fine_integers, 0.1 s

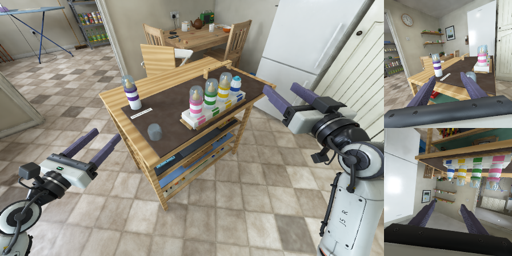R 544 -267 1112, 99 14 -7, -14 99 0, 80. L 483 290 972, 96 -28 -8, -28 -96 0, 80. Base. Head 0 46. Camera 151 0 1351, 70 0 -72, 0 -100 0
54435,-26717,111218,-1164,16356,1142,8006,48279,28980,97241,21590,-3116,19831,7999,0,0,0,-8,8009

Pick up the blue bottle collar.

54336,-26917,110429,-1160,16443,1148,7706,48081,29078,96564,21803,-3182,19655,7999,0,-1,2,-8,8011
